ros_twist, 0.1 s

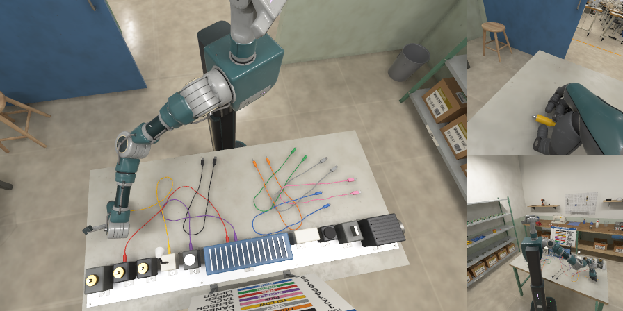R 31 -693 3, -15 -38 -91, -93 37 -1, 12, tips 17 28 106, 18 66 108, 6 44 74, -10 40 66, -22 39 59. Base. Camera 491 -356 1142, -31 23 -92, 58 82 1

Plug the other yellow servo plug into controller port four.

twist: {linear: {x: 0.002, y: 0.003, z: -0.027}, angular: {x: 0.00, y: 0.00, z: 0.00}}
gripper: {position: 0.012}
thumb: {thumb_x: 0.000, thumb_y: 0.000, thumb_z: 0.000}
index: {index_x: 0.000, index_y: 0.000, index_z: 0.000}
middle: {middle_x: 0.000, middle_y: 0.000, middle_z: 0.000}
ring: {ring_x: 0.000, ring_y: 0.000, ring_z: 0.000}
little: {little_x: 0.000, little_y: 0.000, little_z: 0.000}
cmd_vel: {linear: {x: 0.000, y: 0.000}, angular: {z: 0.00}}
